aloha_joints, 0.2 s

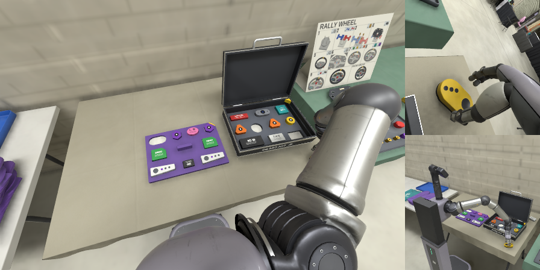R joints 118 47 -26 71 137 53 -50, 273 -599 47, 0 0 -100, -88 -47 0, 61, tips 12 2 105, 20 76 106, 5 76 106, -8 34 55. Torso joints 743. Base. Head -14 57. Camera 118 -21 662, 52 -13 -84, -25 -97 0
[2.064, 0.825, -0.448, 1.247, 2.396, 0.922, -0.865, 0.76, 0.012, 0.002, 0.105, 0.020, 0.076, 0.106, 0.005, 0.076, 0.106, -0.008, 0.034, 0.055, 0.743, 0.000, 0.000, 0.000, -0.250, 0.999]

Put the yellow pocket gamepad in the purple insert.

[2.057, 0.829, -0.441, 1.244, 2.392, 0.917, -0.861, 0.76, 0.012, 0.002, 0.105, 0.020, 0.077, 0.106, 0.005, 0.076, 0.106, -0.008, 0.034, 0.055, 0.743, 0.000, 0.000, 0.000, -0.251, 0.999]
